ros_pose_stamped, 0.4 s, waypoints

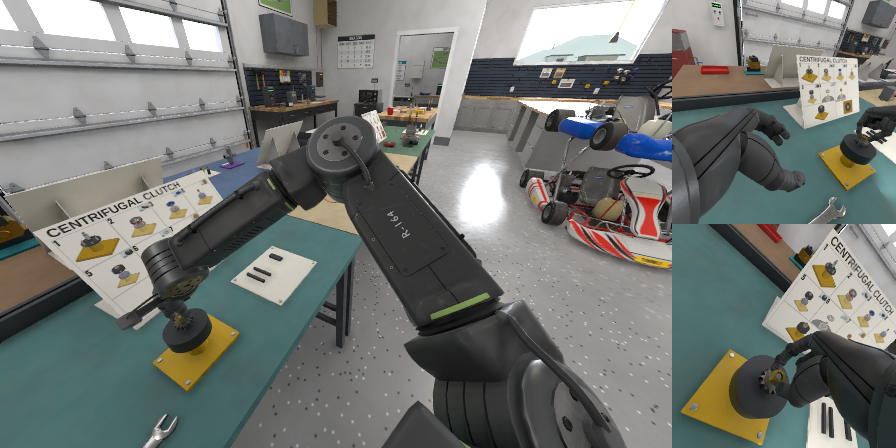R 547 -7 128, -3 0 -100, 97 26 -3, 0, tips 7 31 102, 24 49 105, 6 37 53, -8 35 48, -18 34 43. L 433 231 202, 19 -72 -67, -97 -26 0, 46, tips 13 -10 105, 20 -68 105, 5 -69 106, -8 -33 55, -18 -33 50. Base. Camera 120 -58 540, 63 -56 -54, -66 -75 0
right_pose: {position: {x: 0.5467, y: -0.0068, z: 0.1281}, orientation: {x: -0.609, y: -0.793, z: 0.009, w: 0.009}}
right_gripper: {position: 0.0000}
right_thumb: {thumb_x: 0.0071, thumb_y: 0.0311, thumb_z: 0.1020}
right_index: {index_x: 0.0236, index_y: 0.0487, index_z: 0.1046}
right_middle: {middle_x: 0.0056, middle_y: 0.0372, middle_z: 0.0530}
right_ring: {ring_x: -0.0084, ring_y: 0.0348, ring_z: 0.0482}
right_little: {little_x: -0.0183, little_y: 0.0345, little_z: 0.0435}
left_pose: {position: {x: 0.4327, y: 0.2309, z: 0.2021}, orientation: {x: 0.725, y: -0.556, z: 0.322, w: 0.247}}
left_gripper: {position: 0.0459}
left_thumb: {thumb_x: 0.0128, thumb_y: -0.0101, thumb_z: 0.1047}
left_index: {index_x: 0.0200, index_y: -0.0685, index_z: 0.1055}
left_middle: {middle_x: 0.0049, middle_y: -0.0687, middle_z: 0.1058}
left_ring: {ring_x: -0.0079, ring_y: -0.0334, ring_z: 0.0554}
left_little: {little_x: -0.0176, little_y: -0.0329, little_z: 0.0501}
base: {forward: 0.0000, left: 0.0000, turn_left: 0.000}

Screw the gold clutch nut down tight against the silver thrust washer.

right_pose: {position: {x: 0.5472, y: -0.0054, z: 0.1290}, orientation: {x: -0.920, y: -0.392, z: 0.002, w: 0.001}}
right_thumb: {thumb_x: 0.0199, thumb_y: 0.0469, thumb_z: 0.0956}
right_index: {index_x: 0.0165, index_y: 0.0323, index_z: 0.0962}
right_middle: {middle_x: 0.0056, middle_y: 0.0376, middle_z: 0.0525}
right_ring: {ring_x: -0.0083, ring_y: 0.0358, ring_z: 0.0470}
right_little: {little_x: -0.0181, little_y: 0.0346, little_z: 0.0428}
left_pose: {position: {x: 0.4321, y: 0.2317, z: 0.2021}, orientation: {x: 0.725, y: -0.556, z: 0.322, w: 0.247}}
left_gripper: {position: 0.0458}
left_thumb: {thumb_x: 0.0125, thumb_y: -0.0099, thumb_z: 0.1047}
left_index: {index_x: 0.0200, index_y: -0.0686, index_z: 0.1055}
left_middle: {middle_x: 0.0049, middle_y: -0.0688, middle_z: 0.1058}
left_ring: {ring_x: -0.0079, ring_y: -0.0334, ring_z: 0.0547}
left_little: {little_x: -0.0173, little_y: -0.0325, little_z: 0.0497}
base: {forward: -0.0001, left: 0.0000, turn_left: 0.000}
